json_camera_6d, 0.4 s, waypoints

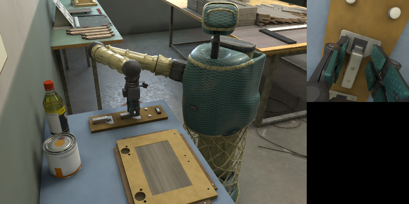R -101 44 1312, -1 85 53, 31 50 -81, 39. Base. Camera 778, 0 -85 -53
{"arm": {"position": [-0.101, 0.044, 1.312], "rotation": [0.950, -0.160, 0.269, 0.313, 0.500, -0.807], "gripper": 0.039}, "base": [0.000, 0.000, 0.000]}

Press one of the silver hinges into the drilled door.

{"arm": {"position": [-0.101, 0.060, 1.323], "rotation": [0.953, -0.156, 0.261, 0.304, 0.501, -0.810], "gripper": 0.038}, "base": [0.000, 0.000, 0.001]}
